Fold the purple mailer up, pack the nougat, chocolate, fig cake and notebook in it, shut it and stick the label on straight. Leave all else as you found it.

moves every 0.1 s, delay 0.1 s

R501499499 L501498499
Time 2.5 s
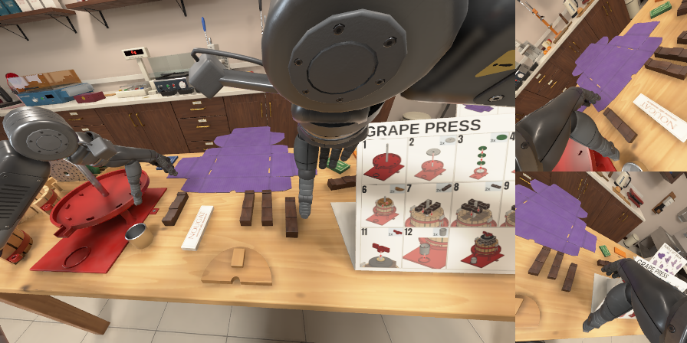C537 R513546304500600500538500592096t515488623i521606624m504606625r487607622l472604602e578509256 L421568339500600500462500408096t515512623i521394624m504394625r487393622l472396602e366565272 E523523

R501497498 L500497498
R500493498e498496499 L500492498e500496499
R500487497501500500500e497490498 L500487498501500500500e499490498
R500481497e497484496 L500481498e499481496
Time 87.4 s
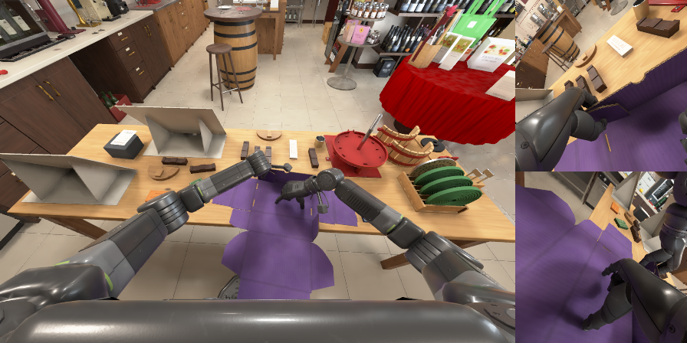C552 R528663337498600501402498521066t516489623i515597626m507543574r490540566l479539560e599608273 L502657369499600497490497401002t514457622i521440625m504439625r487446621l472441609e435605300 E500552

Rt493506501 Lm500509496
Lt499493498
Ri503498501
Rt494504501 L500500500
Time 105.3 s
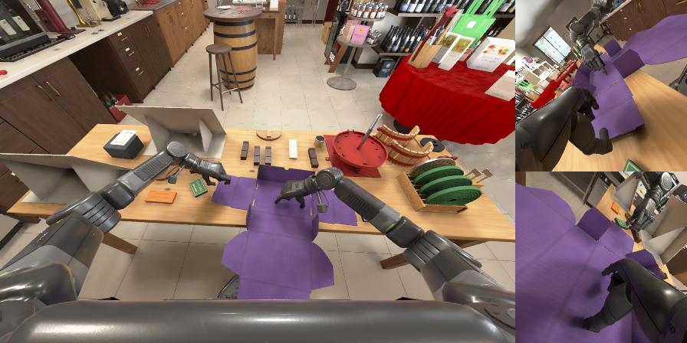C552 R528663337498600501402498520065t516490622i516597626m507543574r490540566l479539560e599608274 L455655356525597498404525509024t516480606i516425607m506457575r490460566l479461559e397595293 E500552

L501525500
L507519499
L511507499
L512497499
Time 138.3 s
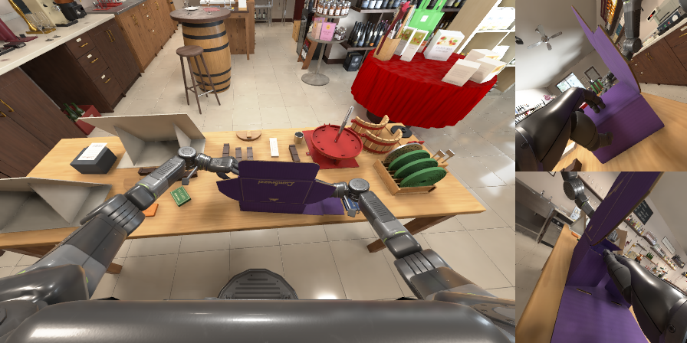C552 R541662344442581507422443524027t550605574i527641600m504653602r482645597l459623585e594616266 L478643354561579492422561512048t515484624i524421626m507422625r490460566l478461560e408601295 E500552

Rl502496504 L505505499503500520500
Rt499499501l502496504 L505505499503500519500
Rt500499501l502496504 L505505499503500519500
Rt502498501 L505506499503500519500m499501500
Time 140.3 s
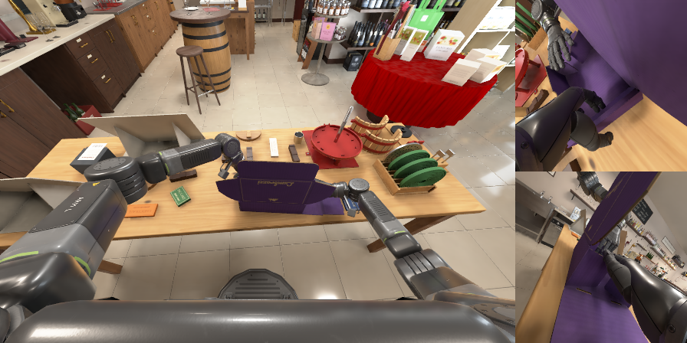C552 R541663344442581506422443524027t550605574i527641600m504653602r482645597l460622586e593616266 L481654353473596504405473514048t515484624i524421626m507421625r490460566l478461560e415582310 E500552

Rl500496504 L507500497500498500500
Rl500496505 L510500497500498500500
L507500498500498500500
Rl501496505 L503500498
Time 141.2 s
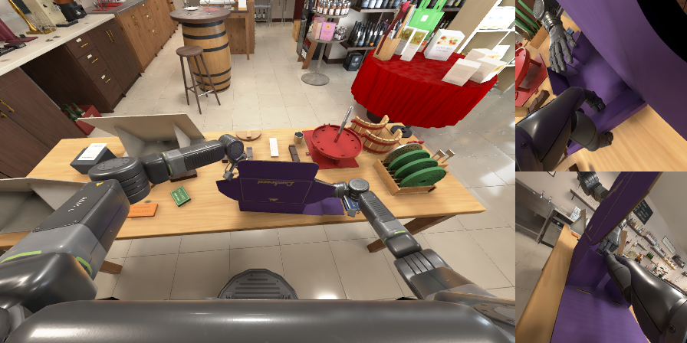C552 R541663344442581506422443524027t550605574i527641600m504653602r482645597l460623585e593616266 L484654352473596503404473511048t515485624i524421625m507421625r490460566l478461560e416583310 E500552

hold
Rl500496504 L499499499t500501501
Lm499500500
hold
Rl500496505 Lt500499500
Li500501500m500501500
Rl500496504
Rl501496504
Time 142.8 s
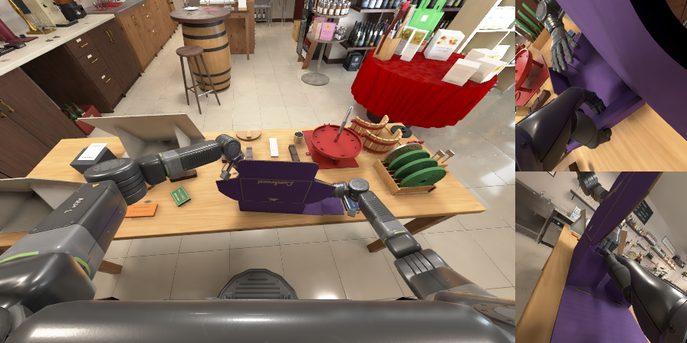C552 R541663344442581506422443524027t552605574i527642599m504653602r482645597l460623585e593616266 L483653352475597502404475511034t515476624i524427625m506428624r490460563l479460557e414583309 E500552

Rl500496504 L496498500500500498500t500490498i499507499m500506499r500499499
R499505497t500499501 L496498500500500497500t501489497i499509498m500507498
Rt501499501l500496505 L496496500500500495500t501488497i499509498m500507498l501500499
L496494500499500494500t501489497m500506499r500500499
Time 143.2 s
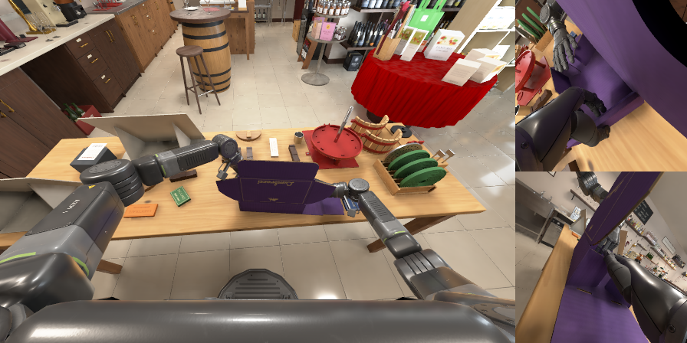C552 R541663344442581506422443524027t550606574i527642599m504653602r482645597l460622585e594616266 L481653352478598502403478511022t515470623i523433624m506433624r490459562l478460556e412583308 E500552

Rt500499502 L496492500499500492500t500488497i499507498m500505499
Rl501496505 L496492500499500491500t500488496i499507498m500505499
Rt499500502 L495493500499500490500t501487496i499508498m500505499r500500499
Rl501496505 L496494500499500488500t501487496i500508499m500506499l500499499
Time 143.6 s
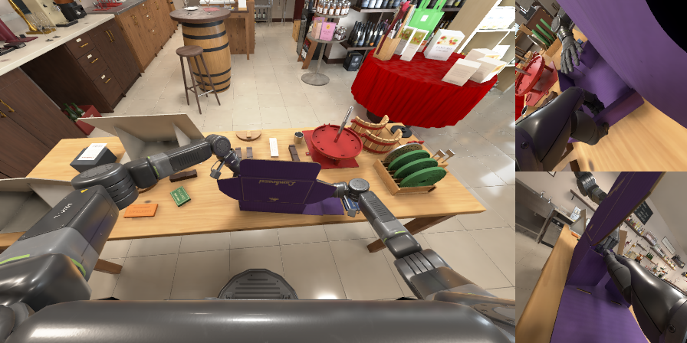C552 R541662344442581507422442524027t551605574i527642599m504653602r482645597l460623585e594616266 L480651353488599501401488511012t515465622i523438624m506438623r490459561l479460555e408585306 E500552

Rt500499501l501496504 L495495500498500487500t501486495i500508498m500506498
Rt498499501l501496504 L495496500498500486500t501485495i499509498m500507498e490507491
Rt499499501l501496504 L495496500498499486500t501483494i499509497m500507497r500500499
Rt503498501l501495506 L496496500498499486500t501483493i499510497m499508497
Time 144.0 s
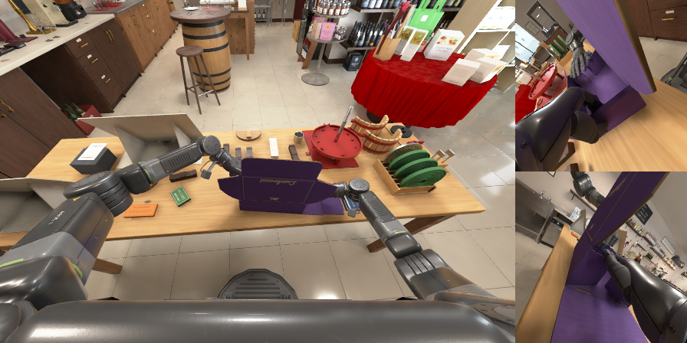C552 R541663344442581506422442524027t550606574i527642599m504653602r482645597l460623584e594616266 L480649353508600499401508512005t515462622i523441624m506442623r490458560l479459554e403588301 E500552

Rt503498502 L496496500498500486500t501481492i498512496m499509496l500500499
Rt502499502l500495506 L496497500498500487500t501480492m499510496
Rt500499502 L496498500499500491500t501478491i498513495m500511495r500500499
L498498500499500495500t502477490i498515494m499512494
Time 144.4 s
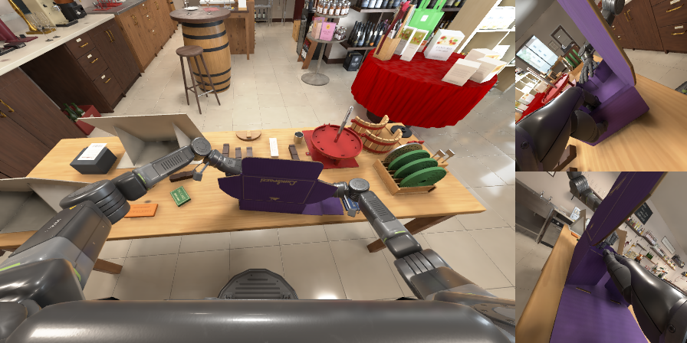C552 R541662344442581507422442524027t552605574i527642599m504653602r482645597l460624584e594616266 L479648353523597497403524511004t515461622i523442625m506442624r490458560l478459554e402592298 E500552

Li497516493m499514493r500500499
Lt502476489m499515493l500500499
Ri500503497
Lt502474488i498518493m499515492r500500499
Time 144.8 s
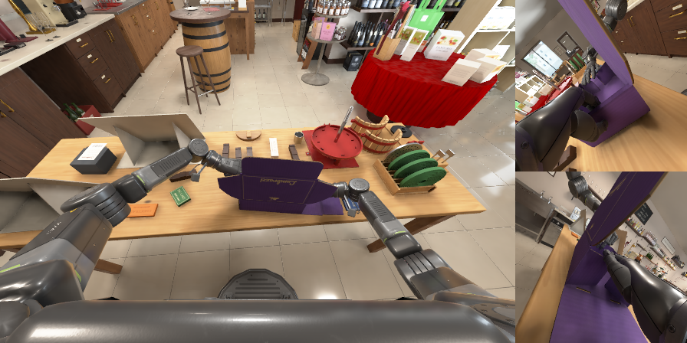C552 R541662344442581507422442524027t550605574i527642599m504653602r482645597l460623585e594616266 L479648353527596497405528511003t515460622i523442625m506442625r490458559l478459553e402593298 E500552

Lt502473487i498518492m498516491
Lt503472486r500499499
L499499499500500500500
Ri500499500 L500499499501500505500t502474487i496516493m504514492r500499498l500499499
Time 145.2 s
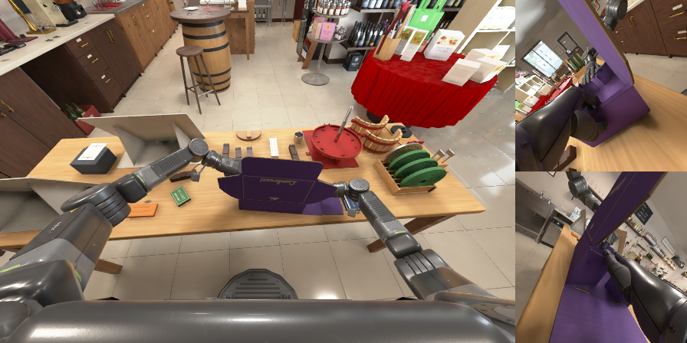C552 R541662344442581507422442524028t550605574i527645596m504653602r482645597l460623585e594616266 L479648353527596497404528511003t515461623i525442625m500443624r490458558l478459552e402593298 E500552

L501500500501500510500t502478490i497514494m505512493
Ri500499500 L503501500501500514500t501480492m504511494
L504503499502501517500t500483493i497513495m502510495
L504503498502501518500t499483494i497511496m501509496
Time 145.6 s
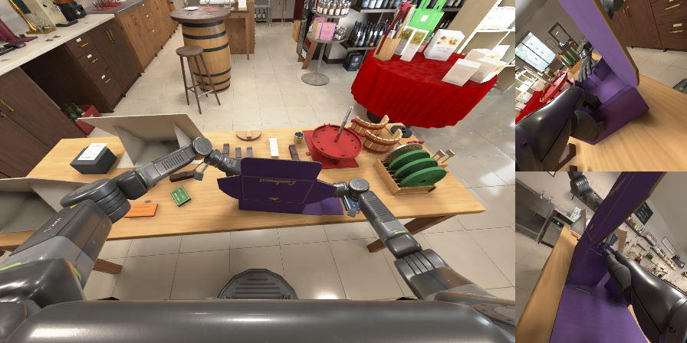C552 R541662344442581507422443524028t550605574i527643596m504653602r482645597l460623585e594616266 L479649353513599498402513511003t516462623i525443625m505444624r490457556l478458551e404589301 E500552

Rl499495506 L504503499502501518500t499483493i497510496m500507496l501500499
L503504499502501515500t499483493i498509496m500506497
Rt501499501i500500501l499494506 L502505500502501510500i499508497m500505498e508491508
Rl499492508 L501507500t499482493i499507497m500504498
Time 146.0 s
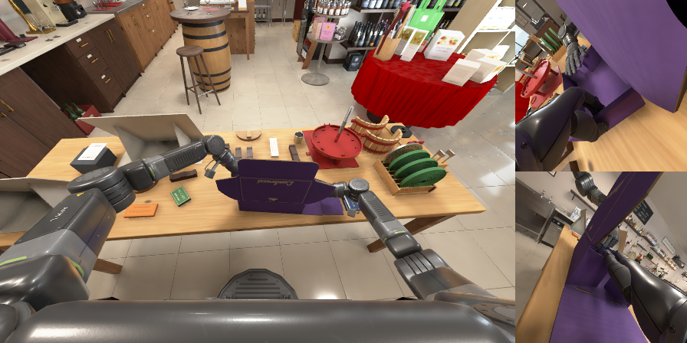C552 R541662344442581507422443523028t550605575i527643596m504653602r482645597l460624584e594616266 L480651353492600501401492513004t515464624i523444624m506445623r490457556l478458551e407585305 E500552

L500509500
Rl499495504 L499512500t499482493i499506498m499502499
L499515500
Rl500497503 L498517500t502481493m500503499
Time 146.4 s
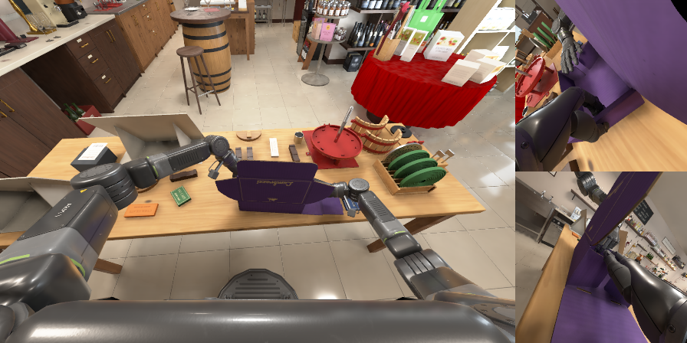C552 R541662344443582507421443523028t549605574i527643597m504653602r482645597l460621587e594616267 L480652354489599502401488513004t515464624i524445624m506446622r490457556l479458551e409585307 E500552

Rt502499501l500496504 L499516499m500504499
L498517499499500501500
Rl500496505 L498519499
L498520499
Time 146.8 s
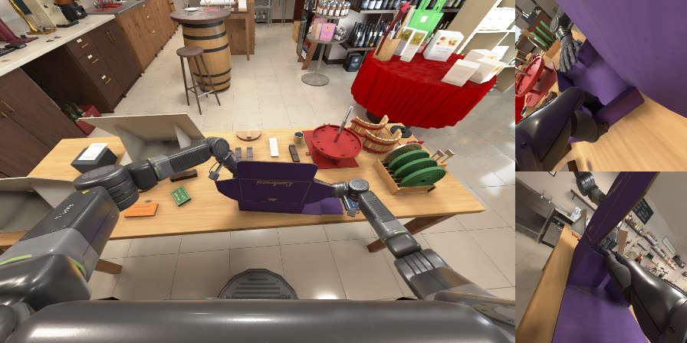C552 R541662344443582506421443524027t549606574i527643597m504653602r482645597l460621587e594616267 L480654354488599503402488513004t516465624i524445624m506446622r490457554l478458550e410585307 E500552

Rl501497504 L497520499
Rl501497503 L497520499
Rl501497503
hold
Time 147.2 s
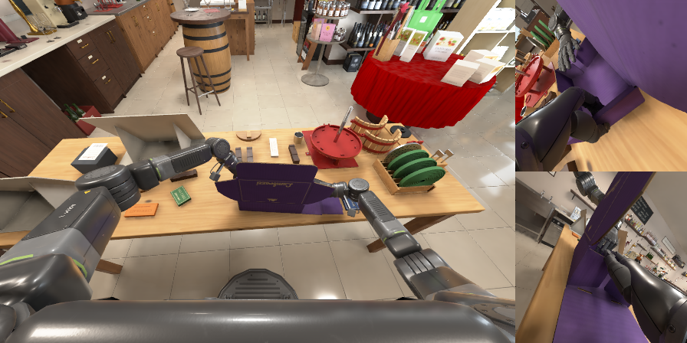C552 R541662345442582507422443524027t550606574i527643597m504653602r482645597l460622586e594616268 L480655355488599504402487513004t516466624i524446624m506447622r491457553l478458550e410586307 E500552

hold
Rl501498503 L496520498
L495522498
Rl501497503 L495523498
Rl501498502
Rl500498502 Li499503499l500500501
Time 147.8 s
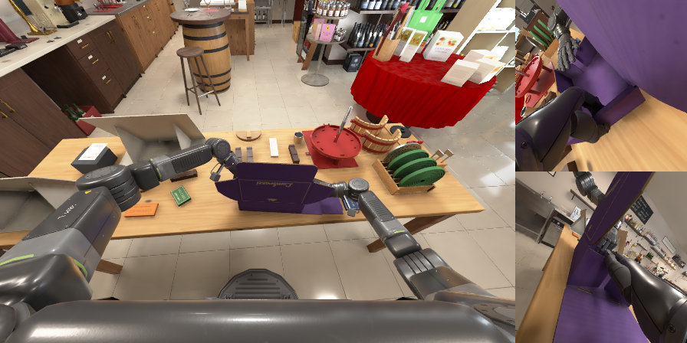C552 R541662345442582506422443524027t550606574i527643597m504653602r482645597l461623585e593616268 L480655355487599505402487513004t517467624i523447623m506448622r491457552l478458550e410586308 E500552

Rl500498503
Rl500497503
Rt501498502
Rl500498503
Rl500497503
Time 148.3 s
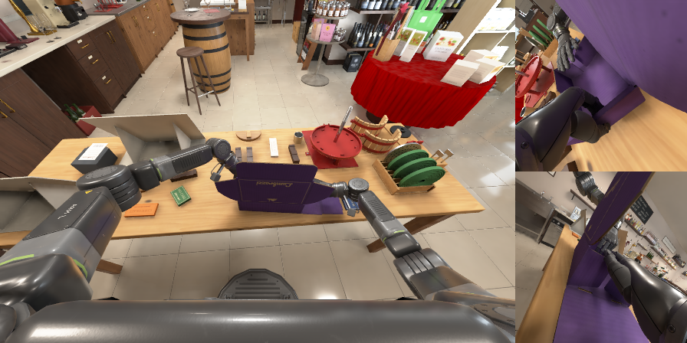C552 R541662345442582506422443524027t549606574i527643597m504653602r482645597l461623585e593616268 L480655355487599505402486513004t517467624i523447623m506448622r491457552l478458551e410586308 E500552

Rt501499503
Rt503498503l500496504
Rt501498503 L494520498t500489497i499502499m500501500r500500502
L495517498t500501500i500501500m500501500r500500501
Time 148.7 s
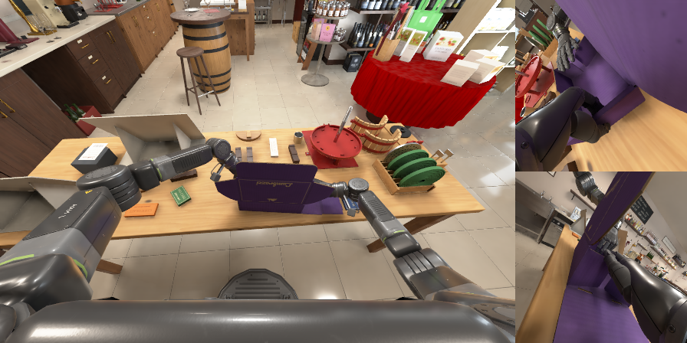C552 R541662345442582506422443524027t550606574i527643597m504653602r482645597l460622586e593616268 L480655355487599505402486513005t517467624i523447623m506448622r491457552l478458551e410586308 E500552

Rt499499502 L495512498i500499500m500499500
Rt499499502 L495506499i500498500m500498500r500500501
Rl499498503 L495500499t500498499
L496495499m500498500r500500503
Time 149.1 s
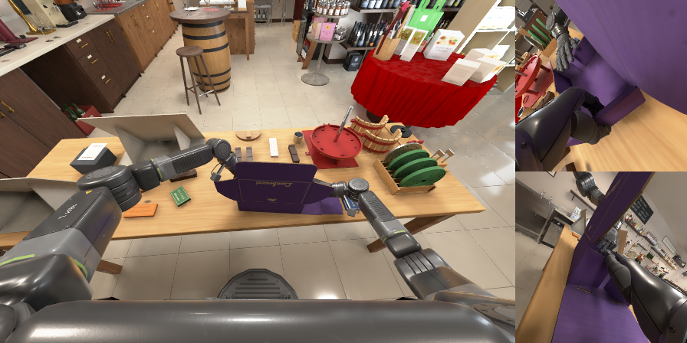C552 R540662344442581506422443524027t549606574i527643597m504653602r482645597l461623585e593616266 L480656353487599503402486513009t517470625i523446623m506447622r491458550l478458551e410586306 E500552

L497491500i500499500r500500503l500500501
R499505497 L498489500t500498500m500499500r500501502
R499505496l498495505 L499489499t498497501i501496502m500495503r499502509l501503508
R500504495t500499502 L499492498t499496499i500498501m500497502r499502512
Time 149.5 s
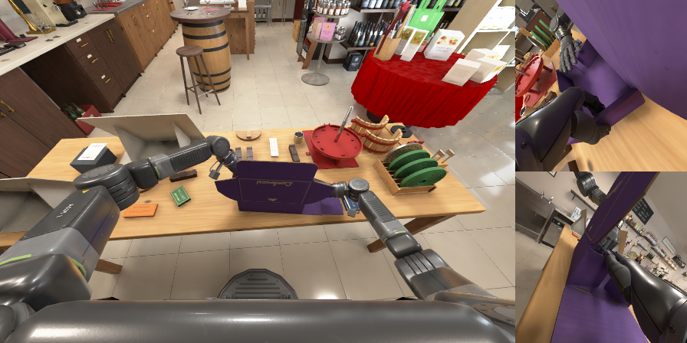C552 R541662344442582506421443523027t549606575i527643597m504653602r482645597l460624584e594616266 L480652353487599502402487513011t517469624i523442624m506443623r491458554l478459552e409585306 E500552

R500503496 L498495498t500491497i500502499m500502499r499500508l501501504
R500500496 Lm500504498r500499499l501499497
R499497497 Lt500495499m500504499r500500497l501499497
R499494497l500498502 Lt500496499i499505499m500504499r500500497l501499498
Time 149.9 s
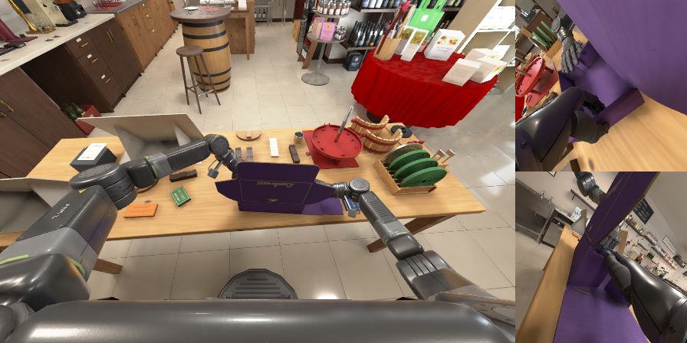C552 R541662343443582506421443524028t549605576i527643597m504653602r482645597l458621586e595615264 L479651353488599501402488513009t516465623i524441625m506442624r490459561l479460556e408584306 E500552

R499494498t500500501l501499501 Lt501494498i499506498m500505498r500499497l500499498
R500495499t500501500l502500500 L500499499t501494498i499504499
R500496499t500500499l501502498 Lt501496499i500501499m500501499r500499497l500500498
Rt502500498 Lt500498500i500501500m500501500l500499498
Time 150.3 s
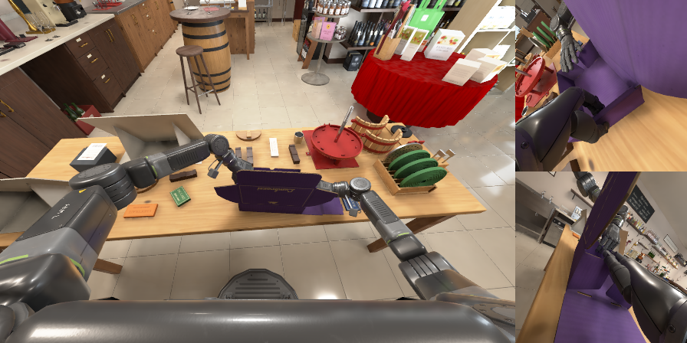C552 R541660342443582505421444524028t550605576i527643597m504653602r482645597l460620587e595615264 L480651352488599501402488513006t516464623i523442624m506444624r490459558l479459554e408584306 E500552

R499498499t508498498l500502498 Lt500499500r500499500
Rt502500499 Lt501499500l501500500
Rt499501500 Li500501500m500501500r500500502l501501501
Rt499500500 Lt500499500r500501502l500501502
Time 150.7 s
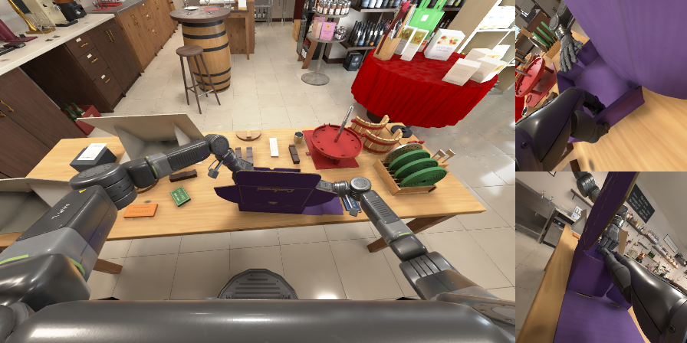C552 R541660342443582505421444524029t556604574i527643597m504653602r482645597l460623585e596615264 L480651352488599501402488513009t516466624i524441625m507443625r490458558l479459553e408584306 E500552

Lm499500500r500501503l500501502
Lt499499500i500501500l500501502
Lr500501503l501500502
Ll500500502
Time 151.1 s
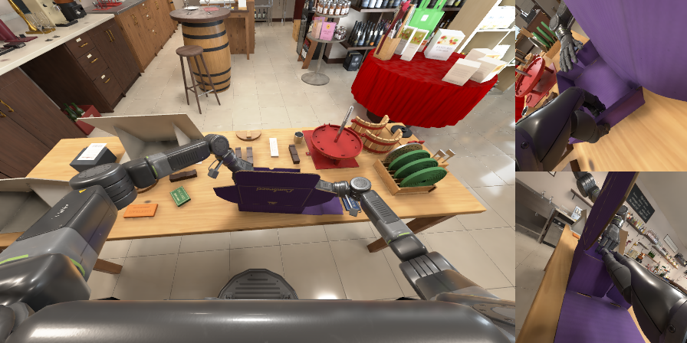C552 R541660342443582505421444524029t555604574i527643597m504653602r482645597l460623585e596615264 L480651352488599501402488513011t516468625i524441625m506442625r490459561l479460555e408584306 E500552

Li500501500m501500500
Lr500500501l500500501
Lt500498500r500500501l501500501
R500499499 Li499500500
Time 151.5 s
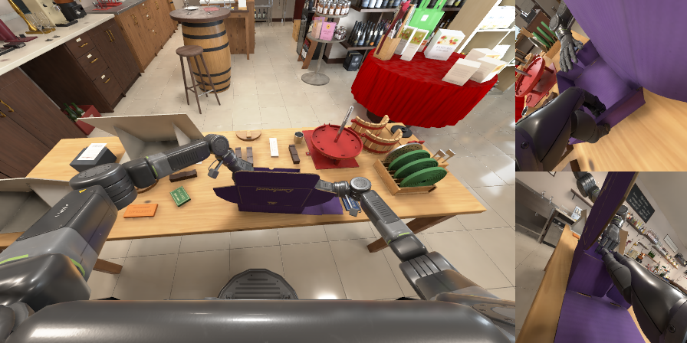C552 R541660342443582505421444524029t555604574i527643597m504653602r482645597l460623585e596615264 L480651352488599501402488513012t516468625i524440626m507441625r491460563l479460557e408584306 E500552

R502500499500499500500 Lr500500501
R504502499 Ll500500501
R506503500500498500500
R506504500500498500500t501500500
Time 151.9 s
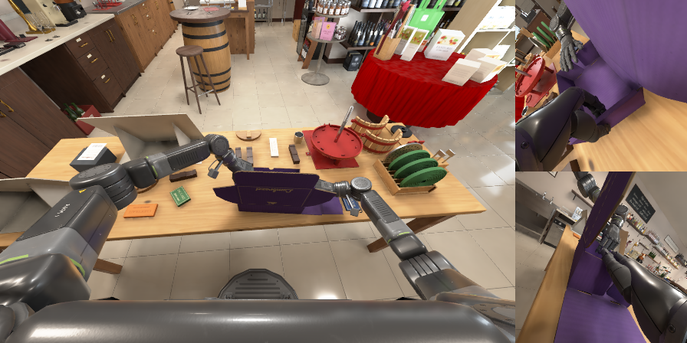C552 R542661342443582504421444523029t556604574i527643597m504653602r482645597l460623585e595615265 L480651352488599501402488513013t516469625i523440626m507441625r491460564l479460558e408584306 E500552

R505505500500498500500
R503505500t499500501
R501506500
R499507499499500499500
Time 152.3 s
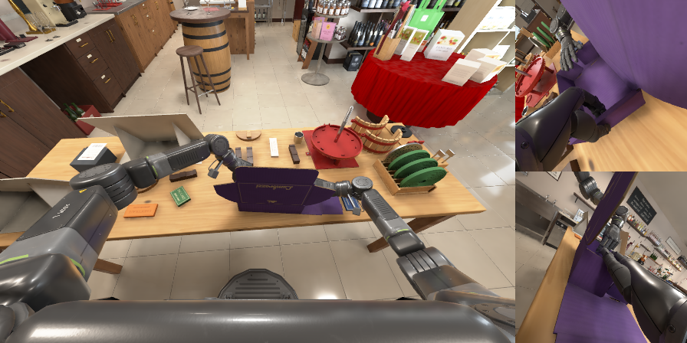C552 R544661343442582503421443522029t556604573i527643597m504653602r482645597l461624584e595614267 L480651353488599501402488513013t516469625i523439626m507441625r491460564l479460558e408584306 E500552

R499507498t499500502l499498502
R498508498
R499509498l498497503
R499509498
